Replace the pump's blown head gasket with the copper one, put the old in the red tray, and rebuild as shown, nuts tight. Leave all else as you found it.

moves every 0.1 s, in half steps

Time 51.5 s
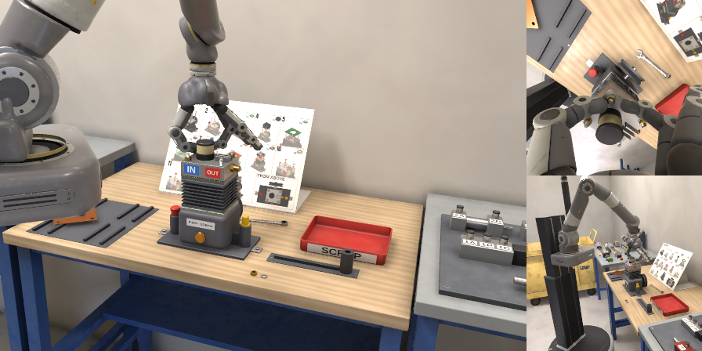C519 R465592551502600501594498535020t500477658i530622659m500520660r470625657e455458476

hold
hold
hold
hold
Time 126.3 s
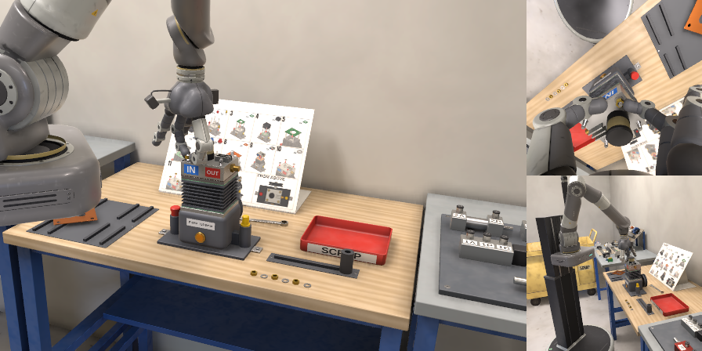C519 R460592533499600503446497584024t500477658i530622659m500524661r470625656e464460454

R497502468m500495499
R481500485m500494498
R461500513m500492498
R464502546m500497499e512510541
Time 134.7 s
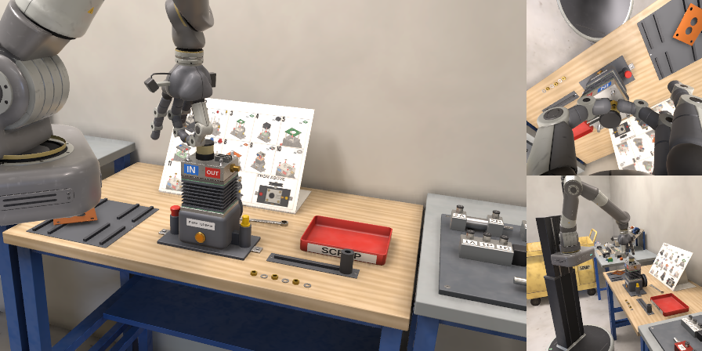C519 R459581535497600504439495579007t500483657i530597675m500514659r470598675e460458449

R526418486500526500500
R543442474500544500500e459478462
R555474466499556501500
R562504465499560501500
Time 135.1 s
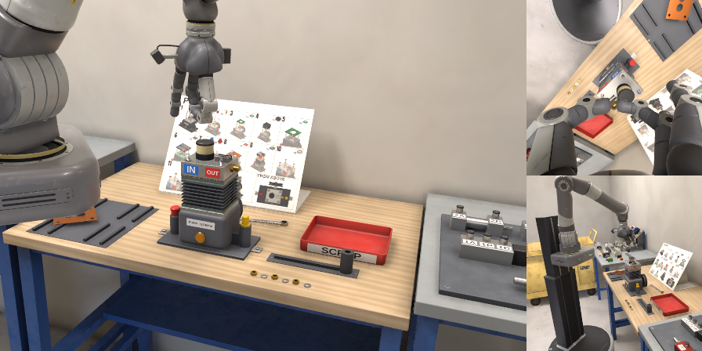C519 R468568530498600505466494594007t500483657i530595676m500514659r470597676e451453441

R563520463497562500500
R561528463499562499500
R562530465500562500500
R562532465500560500500
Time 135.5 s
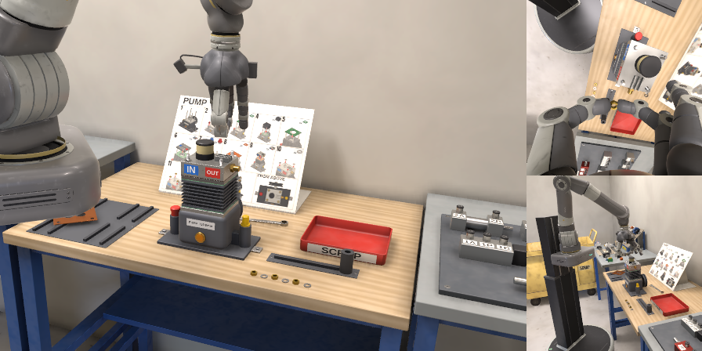C519 R482574522500600505514495599007t500483657i530595676m500514659r470597676e449452442

R562532465499560499500
R559532465499562499500e517508505
R559532465499562499500
R562532465499560499500
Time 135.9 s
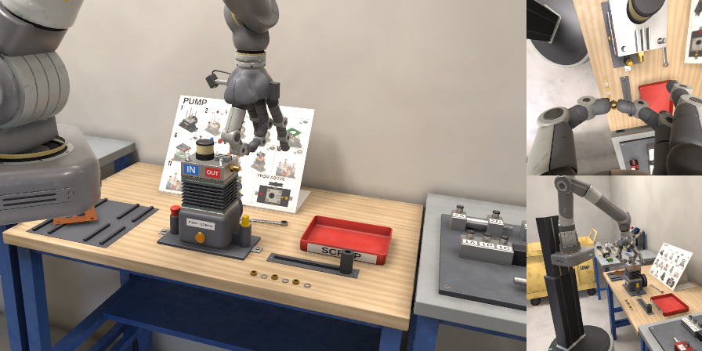C519 R495581514502600503558496581007t500483657i530595676m500514659r470597676e453454443

R562530465500560500500
R559530465500560500500
R561532463500560497500
R562532465499560499500e530520503
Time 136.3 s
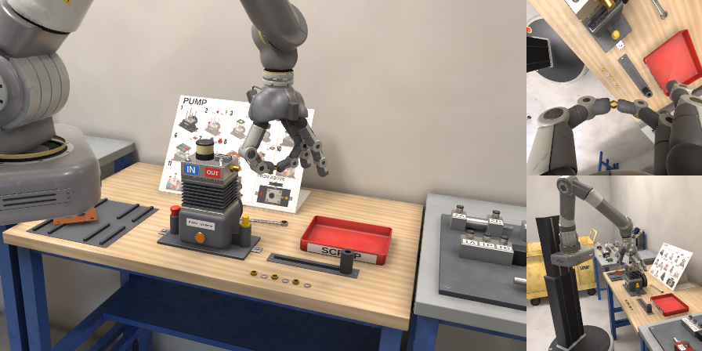C519 R509589505503600502589497545007t500483657i530595676m500514659r470597676e459457444

R561532466500562500500e533524500
R558534466500562500500e531524504
R554536468499560499500e531522507
R548540474499560499500
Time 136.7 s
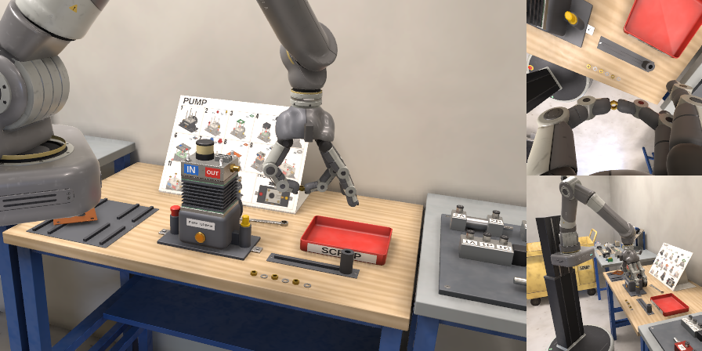C519 R522596498502600500600498499007t500483657i530595676m500514659r470597676e467463445

R543546477500560500500
R536550479501560499500
R529554483501560499500
R521560489500560500500
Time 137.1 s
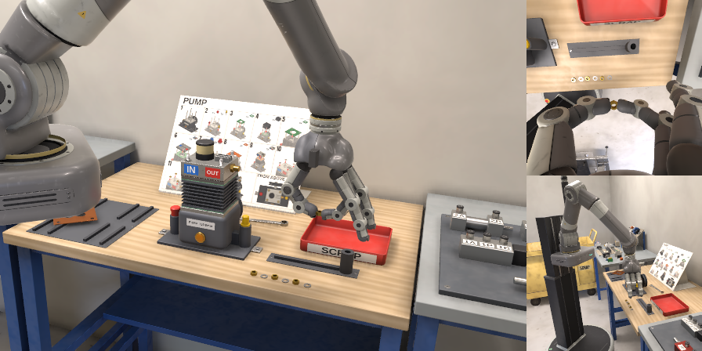C519 R531608493501600499588498453007t500483657i530595676m500514659r470597676e475470448

R515566492500562500500
R510570495501562499500e532536524
R503572497501560499500e531538526
R501576499500560500500e528540531
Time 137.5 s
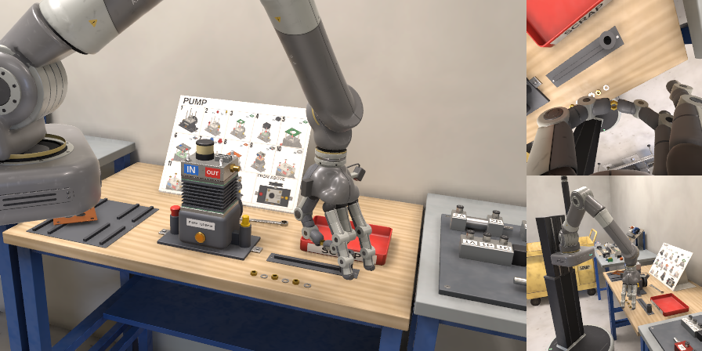C519 R533624491500600499557499418007t500483657i530595676m500514659r470597676e483478454

R501576501500560500500e528542534
R500572500501558499500
R499564499501550499500
R500550500501530499500
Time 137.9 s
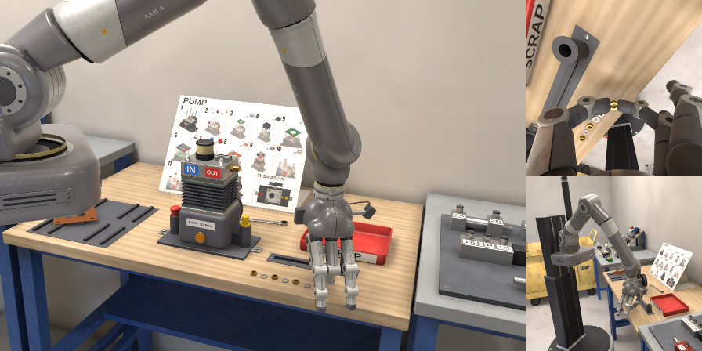C519 R533640491499600500516500401007t500483657i530595676m500514659r470597676e489488461

R500532500
R499514501
R500504500
hold
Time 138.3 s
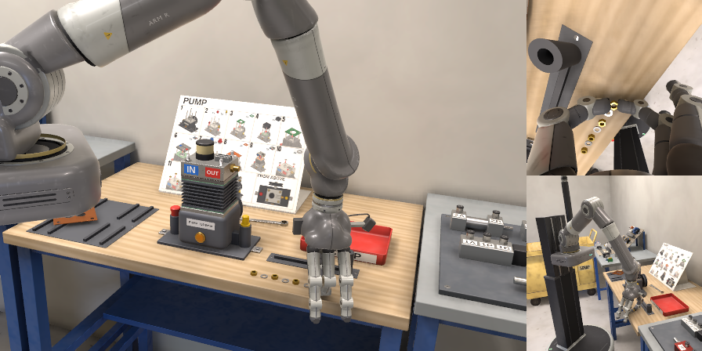C519 R533644492500600500512500401007t500483657i530595676m500514659r470597676e490491463

hold
Rt500506497i500499500m500490495r500499500
Rt500502499i500499500m500496499
Rt500499500i500501500m500501500r500501500
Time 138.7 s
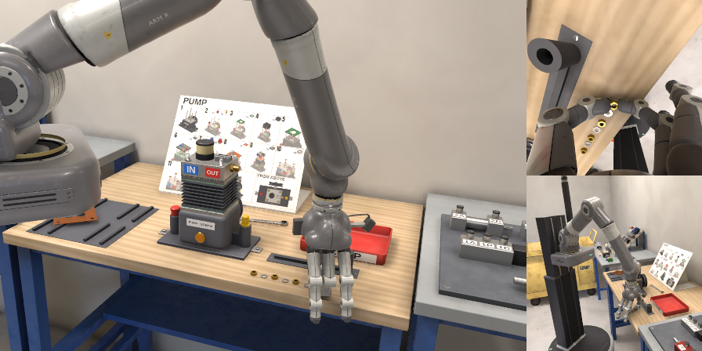C519 R533644491500600500512500401008t500483657i530594676m500514660r470596676e490491463

Rt500498500i500501500m500502500r500501500
Rt500497500m500502499
hold
hold
